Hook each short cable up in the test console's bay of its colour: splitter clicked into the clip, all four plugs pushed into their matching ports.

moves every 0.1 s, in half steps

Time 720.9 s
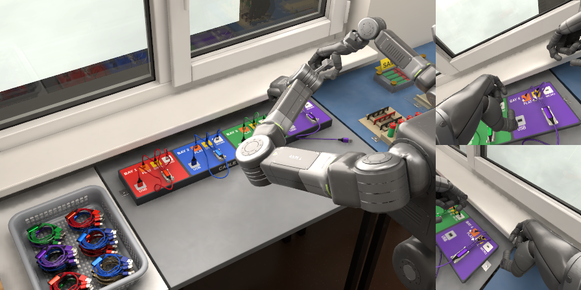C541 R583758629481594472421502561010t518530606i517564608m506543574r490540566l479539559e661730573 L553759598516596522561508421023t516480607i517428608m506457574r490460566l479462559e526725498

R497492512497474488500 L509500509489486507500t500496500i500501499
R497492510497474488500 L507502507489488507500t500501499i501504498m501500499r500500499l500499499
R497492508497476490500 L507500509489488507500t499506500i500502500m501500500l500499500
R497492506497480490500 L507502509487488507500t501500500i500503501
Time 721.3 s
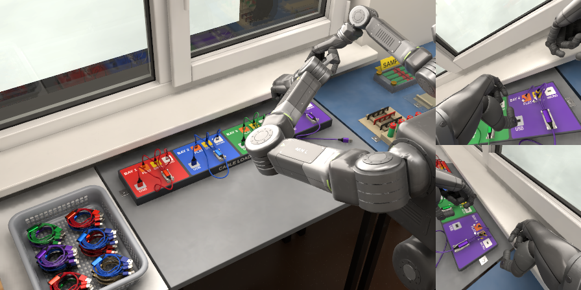C541 R583756632495594466410511543010t518530606i517564608m506543574r490540566l479539559e651717576 L554760600508599514569504428016t517476606i518434607m506457574r490460566l478461559e531723504

R498494502499488494500 L507506509487486507500t501497500i500501501
L507508511489486509500
L507510513489488509500t500497499i501503499
L505512514489488507500t500492497i501508496m500500497r500500498l501500498
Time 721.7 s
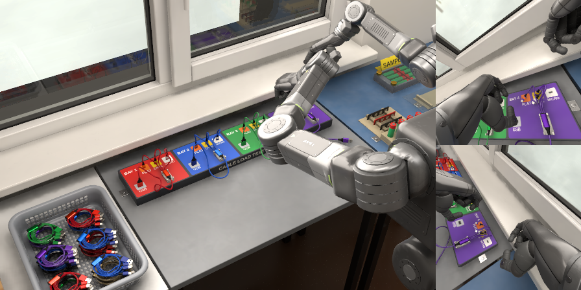C541 R583756633499594466409513538010t518530606i517564608m506543574r490540566l479539559e646711576 L556762603502600505575502434013t518473606i518435608m507457574r490460566l478461559e540720511

L503516512491490507500t499500500i500500499m499500500r500500501l501500500e539480529
L501516512492492505500t500500501i499497501r500500501e534480525
L501516512494492505500i499495502e532482523
L499518508494494503500e530488519
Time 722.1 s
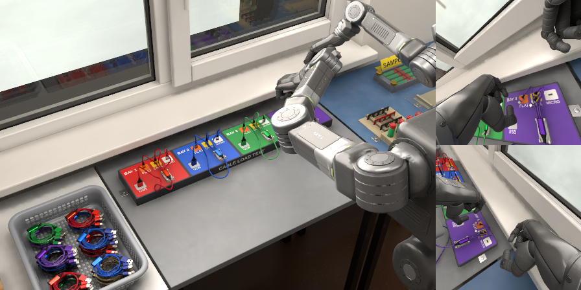C541 R583756633499594466409513538010t518530606i517564608m506543574r490540566l479539559e646711576 L556766605498600498580501440011t517471606i518435607m506457574r490460566l479461559e547716516

L499518508496496502500e528490515
L499518508496496502500e532490515
L499518508496496502500e534490515
L497516508498496502500e534490517
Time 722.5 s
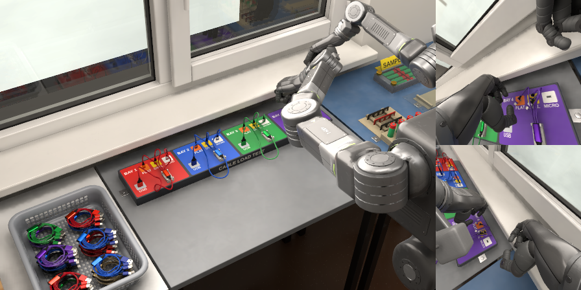C541 R583756633499594466409513538010t518530606i517564608m506543574r490540566l479539559e646711576 L556770608496600495581500442011t517471607i517434608m506457574r490460566l479461559e553714520

L499514506498496502500
L498512504498496502500
L498506502498498502500
hold
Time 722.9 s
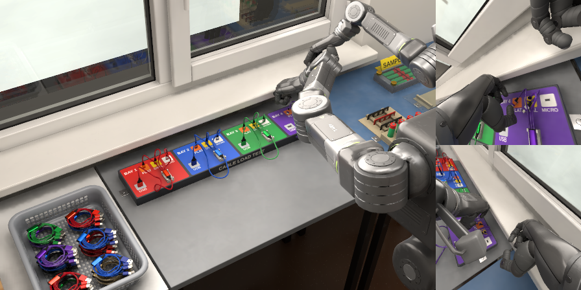C541 R583756633499594466409513538010t518530606i517564608m506543574r490540566l479539559e646711576 L555773609495600493583500444011t517471607i517434608m506457574r490460566l479461559e559713521

L500498496
hold
hold
hold
hold
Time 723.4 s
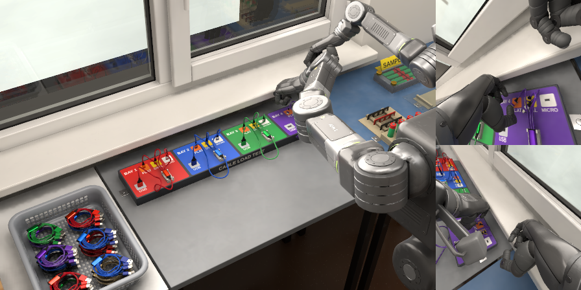C541 R583756633499594466409513538010t518530606i517564608m506543574r490540566l479539559e646711576 L555773609495600493583501444011t517471607i517434608m506457574r490460566l479461559e559714521

R501496494
hold
hold
hold
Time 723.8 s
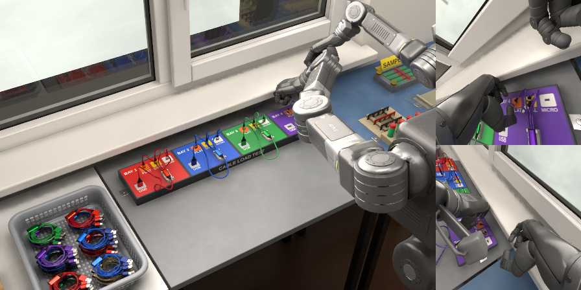C541 R583756633499594466409514538010t518530606i517564608m506543574r490540566l479539559e647711576 L556773609495600493583501444011t517471607i517434608m506457574r490460566l479461559e559714521

L500510500
L498524502
L500526500
L500518498
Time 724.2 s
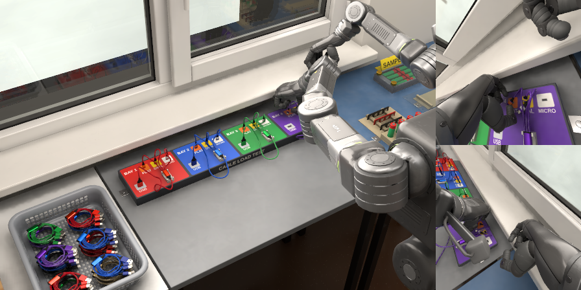C541 R583756633499594466409513538010t518530606i517564608m506543574r490540566l479539559e647711576 L555778610495600493583500444011t517471607i517434608m506457574r490460566l479461559e562715522

L500508498
hold
hold
L499498494t500497500i500503500
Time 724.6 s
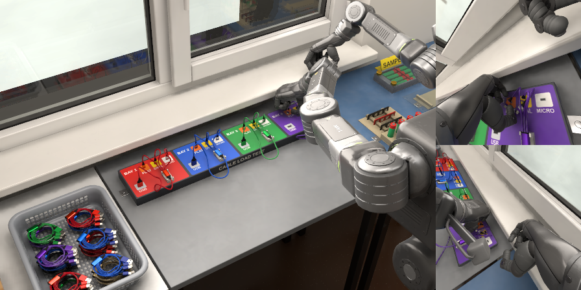C541 R583756633499594466409513538010t518530606i517564608m506543574r490540566l479539559e647711576 L556779610495600493583501444011t517471607i517435608m506457574r490460566l479461559e563715522

Lt500495500i501505500
L499498494
Li501505500
Li500505500
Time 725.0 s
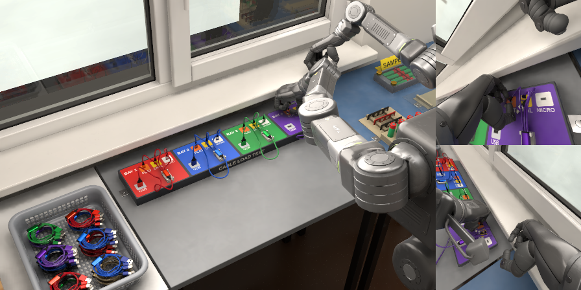C541 R583756633499594466409513538010t518530606i517564608m506543574r490540566l479539559e647711576 L555779610495600493583501444003t517467607i519440608m506457574r490460566l479461559e563716522

Lt500499500i500505500
Lt500498500i500505500
Lt500497500i501505500
Lt500500499i500501499
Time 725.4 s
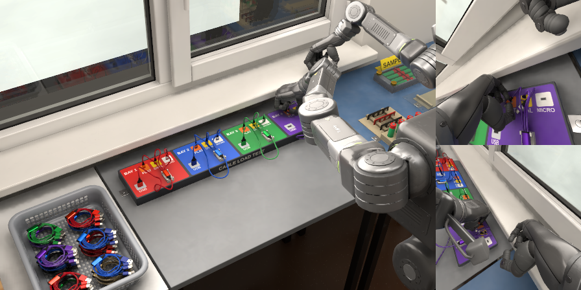C541 R583756633499594466409513538010t518530606i517564608m506543574r490540566l479539559e647711576 L555779610495600493583501444000t517465607i519444609m506457574r490460566l479461559e563715522

Lt501498498i501503497m500500499r500500498l500500499
Lm501500497r500500497l500500497
Lt501496498i501504498
Lt500496498i500504499m500500497r500500497
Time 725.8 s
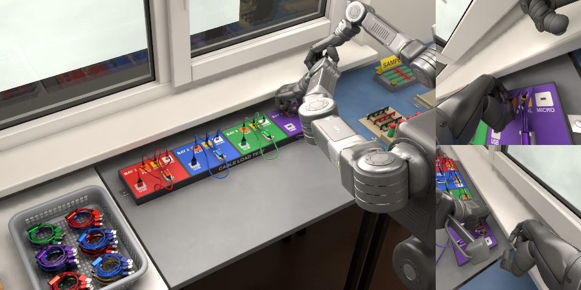C541 R583756633499594466409514538010t518530606i517564608m506543574r490540566l479539559e647711576 L556779610495600493583501444000t518465606i519445607m507457571r490460563l479461557e563716522

Lt500495498i500504499m500500497r500500497l501500498
Lt500494497i501505498m500500497l501499498
L499498494m500500497r500500497l501499498
Li501505498m500500497l500500498
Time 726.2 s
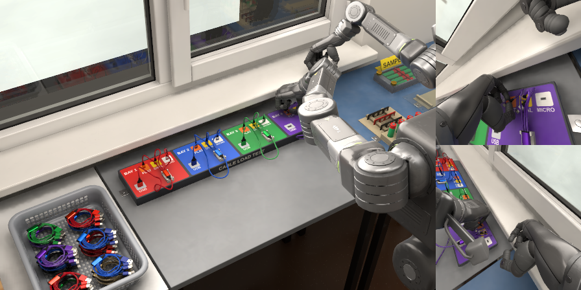C541 R583756633499594466409513538010t518530606i517564608m506543574r490540566l479539559e647711576 L556779610495600493583501444000t518465606i519446607m506457568r490460560l479460554e562716522

Lm500500497r500499497l500500498
hold
Lm500499497r500499498l500499498
hold
L500494496506502495500t501491496i501507497r500499499
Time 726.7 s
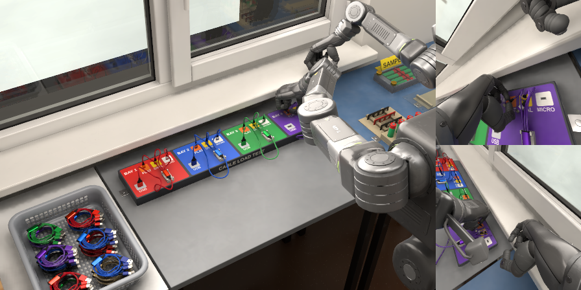C541 R583756633499594466409513538010t518530606i517564608m506543574r490540566l479539559e647711576 L556779610495600493583501444000t518465606i519446607m507456564r490459557l478459552e562716522

L500488496515508489500i501508496m500499499l500499499
L495482494523512484500t501490495r499499499e411512468
L495484494526516479500r499499499e410510460
L497486494528518477500
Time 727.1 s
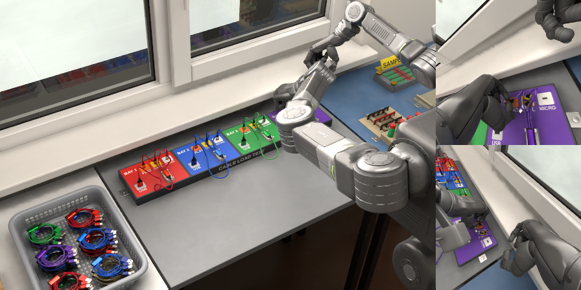C541 R583756633499594466409514538010t518530606i517564608m506543574r490540566l479539559e647712576 L556777610505600507578500438000t518465606i519446607m507455563r490458556l478458551e546718516

L499490494528518475500
R502498496 L497492494528518475500
L498494496528518475500
L498494498528518475500
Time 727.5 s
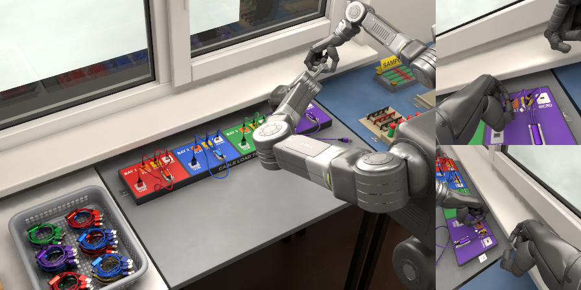C541 R583756633499594466409513538010t518530606i517564608m506543574r490540566l479539559e647712576 L556775610521595522571501429000t518464606i519446607m507455563r490458556l478458551e533723506

L498494498530518475500
L498496496528516475500
L498496496526516477500e475518464
L498494498520512482500
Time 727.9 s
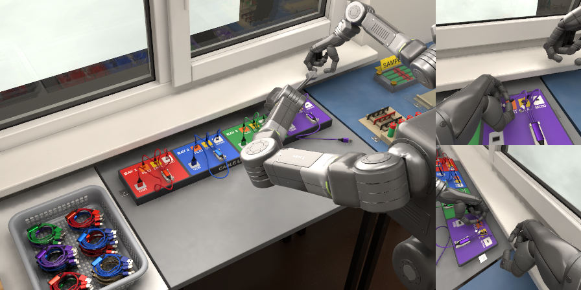C541 R583756633499594466409513538010t518530606i517564608m506543574r490540566l479539559e647712576 L556774610543582537561504421000t518464606i519446607m507455563r490458556l478458551e527728497

L498496498511506491500
hold
hold
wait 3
L502498498
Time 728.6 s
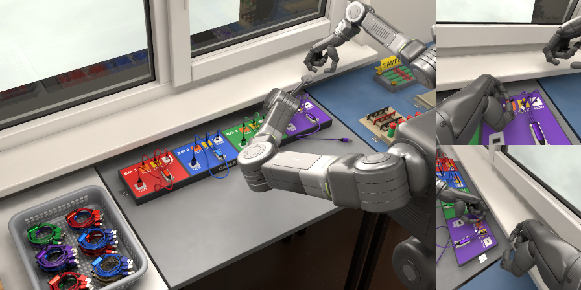C541 R583756633499594466409514538010t518530606i517564608m506543574r490540566l479539559e647712577 L556774610547579540559506419000t518464606i519446607m507455563r490458556l478458551e526729496

hold
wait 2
L502496498504498500500t502486491i502511494r500499500
L502494498510494501500t503484490i503513493
L502490498516490500500t503483490
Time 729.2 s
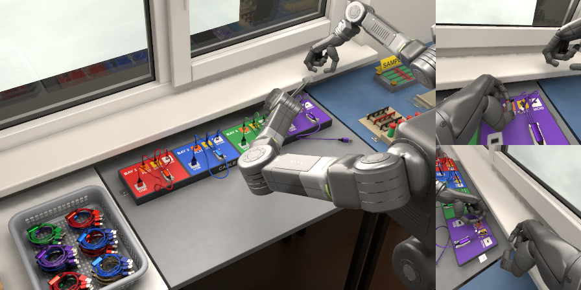C541 R583756633499594466409514538010t518530606i517564608m506543574r490540566l479539559e647712576 L557773611546577545561509421000t518465607i519446608m507455563r490457556l478458551e526731495

L504488498518488500500i502513492
L504488498520488500500t502483489
L506488497522486500500
L504488498524486500500
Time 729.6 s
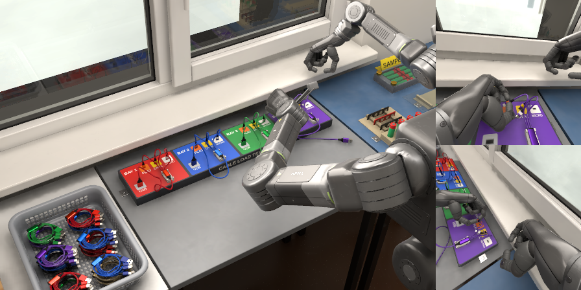C541 R583756633499594466409514538010t518530606i517564608m506543574r490540566l479539559e647712576 L557771611541569559568520430000t518464607i519446608m507455563r490457556l478458551e530739490

L506488497524486500500
L504490498524486500500
L504494498524484500500
L504494498522486500500
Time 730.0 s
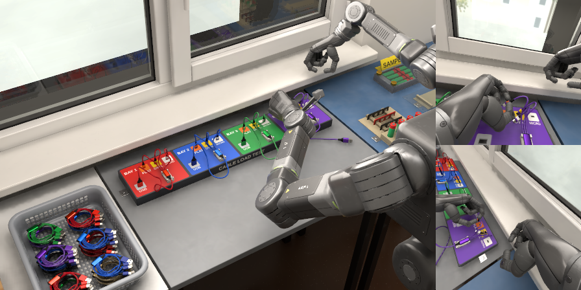C541 R583756633499594466409514538010t518530606i517564608m506543574r490540566l479539559e647712576 L557769612535559572574530440000t518464607i519446608m507455563r490457556l478458551e538750486

L504496498520486500500e549536487
L502496498520488500500
L504496498518490500500
L502498498512492499500
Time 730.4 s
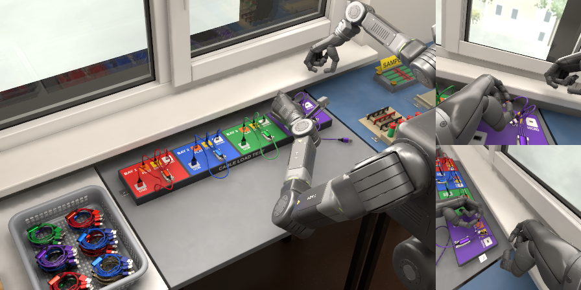C541 R583756633499594466409514538010t518530606i517564608m506543574r490540566l479539559e647711576 L558768612528548583579537452000t518464607i519446608m507455563r490457556l478458551e548757483

L502498498508494499500
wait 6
L500496498
hold
hold
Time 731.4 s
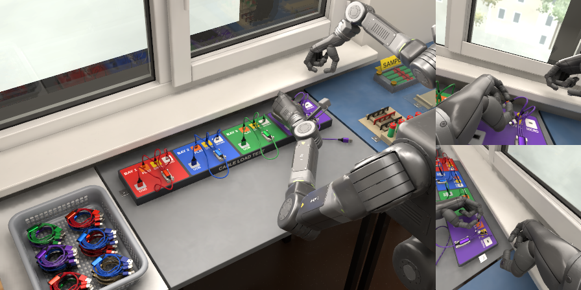C541 R583756633499594466409513538010t518530606i517564608m506543574r490540566l479539559e647711576 L558768612527546585580538454000t518464607i519446608m507455563r490457556l478458551e551759482

L500496498
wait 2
Lt502491495i501507497
Lt500501500i500501500
Li500499500
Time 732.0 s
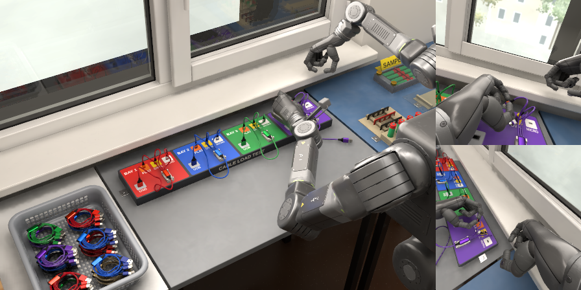C541 R583756633499594466409514538010t518530606i517564608m506543574r490540566l479539559e647711576 L558768612527546585580538454000t518465607i519447608m507455563r490457556l478458551e551759483

Lt500502500i500498500
Lt500502500i500497500
Lt500504500i499494500m500501502r500501502l500501501
Li499493500m500501506r500502503l500502504
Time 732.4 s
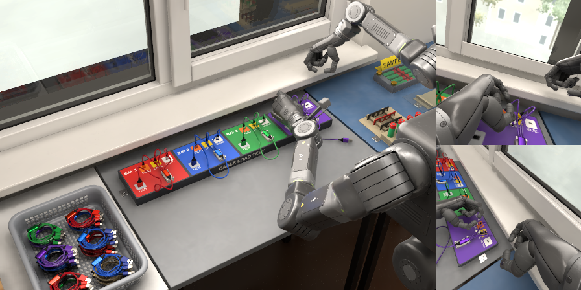C541 R583756633499594466409514538010t518530606i517564608m506543574r490540566l479539559e647711576 L558768612527546585580538454005t518468607i519442608m507456564r490458557l478459551e551759482

Lt500501500r500503505l501503504
Lm500500506r500501506l501501505
Li499499500m500500506
Lt500500499r500500504l500500503
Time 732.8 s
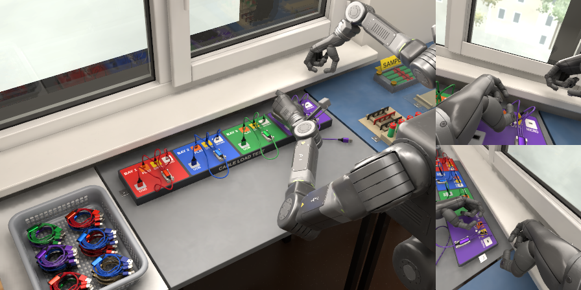C541 R583756633499594466409514538010t518530606i517564608m506543574r490540566l479539559e647711576 L558768612527546585580538454007t518468607i518438608m507456572r490459563l478460557e551759482

Lm500500503r500500502
Lr500500502l500500502
hold
Ll501500501
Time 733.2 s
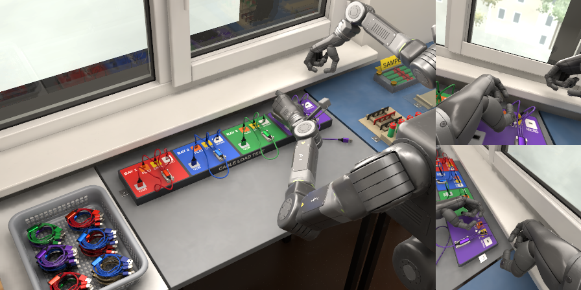C541 R583756633499594466409513538010t518530606i517564608m506543574r490540566l479539559e647711576 L558768612527546585580538454007t518468606i518438608m507456574r490459566l478461559e551759482

hold
hold
hold
L498496498488506503500t500502500i500498500
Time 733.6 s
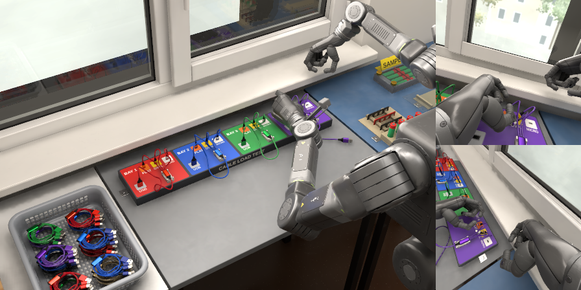C541 R583756633499594466409513538010t518530606i517564608m506543574r490540566l479539559e647711576 L558768612527547584580538453007t518468606i518437608m507456574r490459566l479461559e551759482

L494496499476512506500
L492496497471514509500
L493500495469516507500
L494500497467516507500
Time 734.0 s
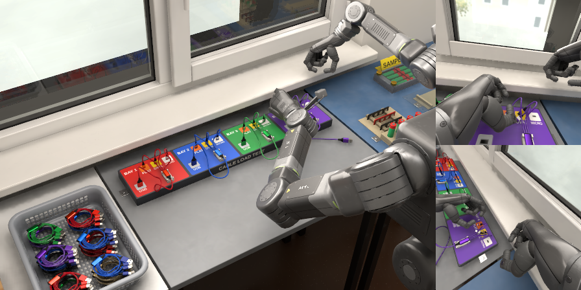C541 R583756633499594466409513538010t518530606i517564608m506543574r490540566l479539559e647711576 L557769611532564569572531438010t518470606i518436608m507456574r490459566l479461559e539750486

L494498497467516507500
L496498496467516507500
L493498495467516507500
L493498495469516507500
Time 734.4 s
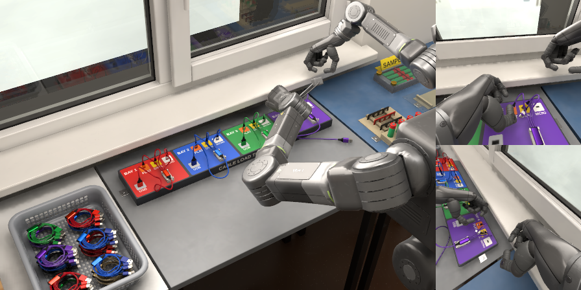C541 R583756633499594466409514538010t518530606i517564608m506543574r490540566l479539559e647711576 L556770610534580549563519425010t518470606i518436608m507456574r490459566l479461559e529737492

L496498496469516507500
L498500498475516514500e491448533
L500504500482516522500
L500506500486516525500
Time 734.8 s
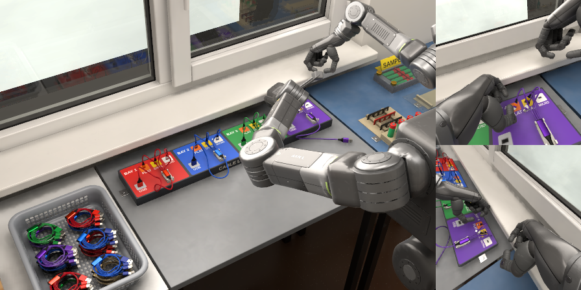C541 R583756633499594466409514538010t518530606i517564608m506543574r490540566l479539559e647711576 L555771609528591531552512416010t518470606i518436608m507456574r490459566l479461559e527727498

L500506500488514525500
L500506500488514525500
L500508500486516527500
L500506502486516527500
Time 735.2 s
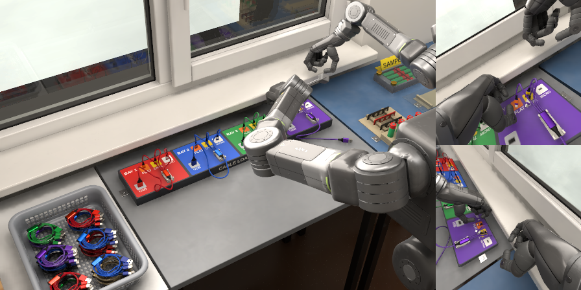C541 R583756633499594466409514538010t518530606i517564608m506543574r490540566l479539559e647711576 L554773610513597520540513409010t518470606i518436608m507456574r490459566l479461559e529723502

L502506502488516525500
L504508502492514523500
L504508504494512521500
L507508505494512519500
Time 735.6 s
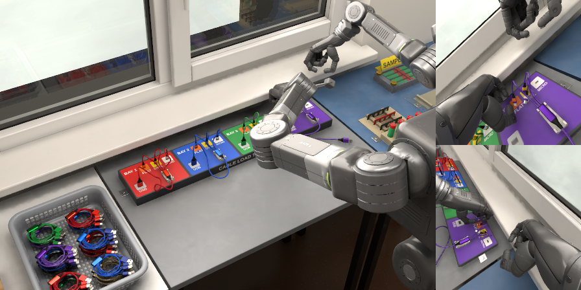C541 R583756633499594466409514538010t518530606i517564608m506543574r490540566l479539559e647711576 L554776610499599513529513405010t518470606i518436608m507456574r490459566l479461559e533721506

L507506507494512517500
L509506505
L510502503498502504500
L508500501498500500500
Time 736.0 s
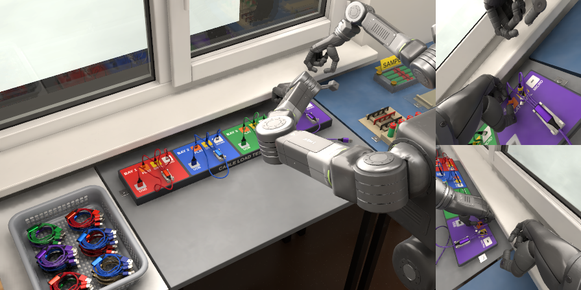C541 R583756633499594466409514538010t518530606i517564608m506543574r490540566l479539559e647711576 L556777612493599511524512404010t518470606i518436608m507456574r490459566l479461559e536720509

L508500501
hold
hold
hold
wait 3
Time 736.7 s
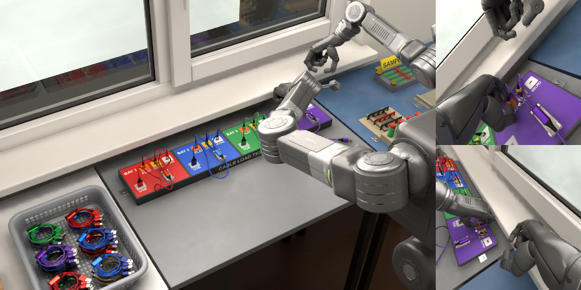C541 R583756633499594466409514538010t518530606i517564608m506543574r490540566l479539559e647711576 L557777612494599510524511404010t518470606i518436608m507456574r490459566l479461559e537720510

hold
hold
L500498496497512494500
L500500498495526488500e490490499
L498498500495532484500
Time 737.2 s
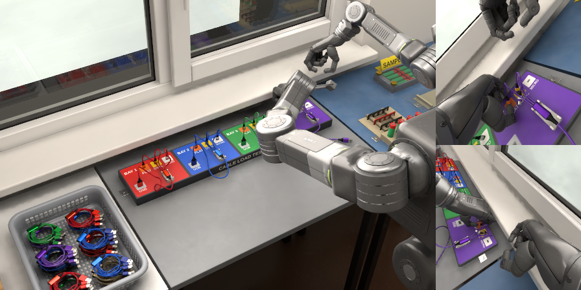C541 R583756633499594466409513538010t518530606i517564608m506543574r490540566l479539559e647712576 L557778612500600508513508401010t518470606i518436608m507456574r490459566l479461559e536719510

L500496500495532484500
L500494498497520490500
hold
hold
hold
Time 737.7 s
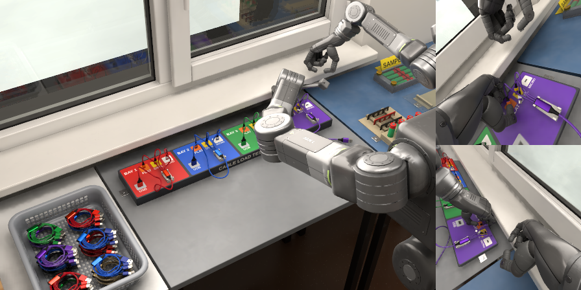C541 R583756633499594466409513538010t518530606i517564608m506543574r490540566l479539559e647712576 L557778612506600505502505400010t518470606i518436608m507456574r490459566l479461559e535718509

L500498496502498496500t500495500i501505500
L500496496503496494500
L499496494505494489500i500505500
L499494494505492486500t500503500i500505500
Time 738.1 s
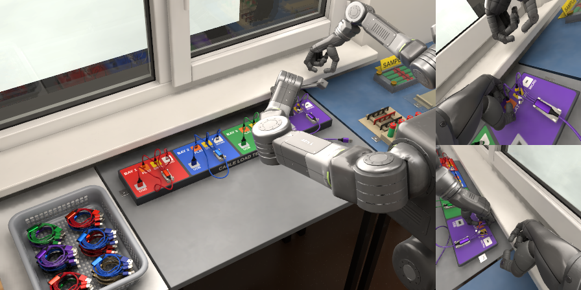C541 R583756633499594466409514538010t518530606i517564608m506543574r490540566l479539559e647712576 L557777612512599508505508400003t518466606i518440608m507456574r490459566l479461559e534719508

L499494492505492486500i500505500
L499494492505492486500i501505500
Li501506499
Lt500499500i500502499
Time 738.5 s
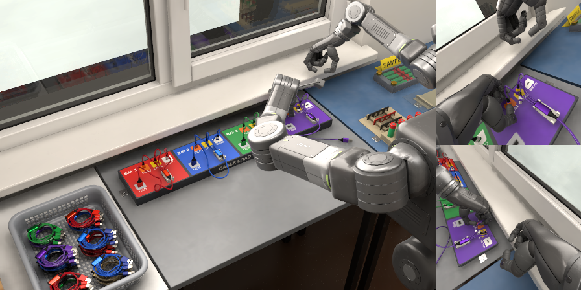C541 R583756633499594466409514538010t518530606i517564608m506543574r490540566l479539559e647712576 L558777611519598511510509401004t518470606i519447608m507456574r490459566l479461559e532721506

Lt500495499i500503498m500500499r500500499l500500499
L500498498t501492498i501505497m500500497r500500497l500500497
Lt500492497i501506497l501500497
Li501506497m500500497r500500497
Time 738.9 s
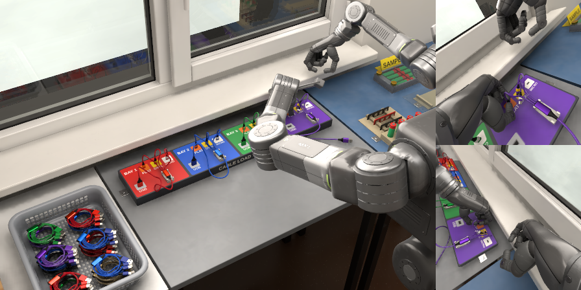C541 R583756633499594466409514538010t518530606i517564608m506543574r490540566l479539559e647712576 L557777611519598511510509401000t518466606i519448607m507456571r490459563l479461557e532721506

Lt500493497m500500497r500500497l501499498
Lt501493497i501506497m500500497l500500498
Lm500500497r500500497l500500498
Li501507497m500500497l500500498
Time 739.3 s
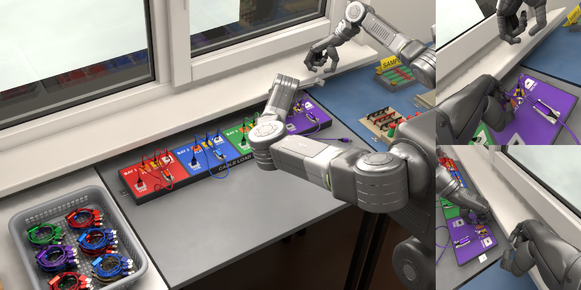C541 R583756633499594466409513538010t518530606i517564608m506543574r490540566l479539559e647712576 L557777611519598511510509401000t517465606i519448607m507456567r490460560l479461554e532721506

Lm500500497r500499497l500499498
L502498498
Lm500500497r500499498l500499498
hold
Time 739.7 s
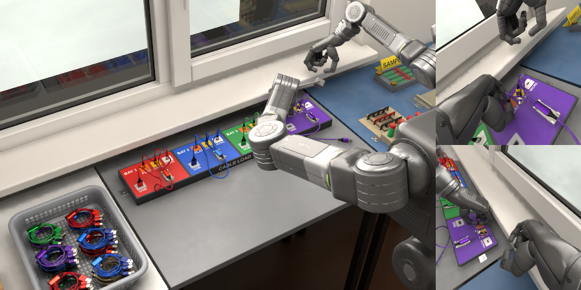C541 R583756633499594466409514538010t518530606i517564608m506543574r490540566l479539559e647712576 L558777611519598511510509401000t517465606i519449608m507456564r490459558l478459552e532721506

Lm500499498r500499498l500499499
hold
hold
R501502492498502498500 L502496498500498498500t501490495i502509494r499499500
R501508486498504498500 L500492498502494498500t501489494
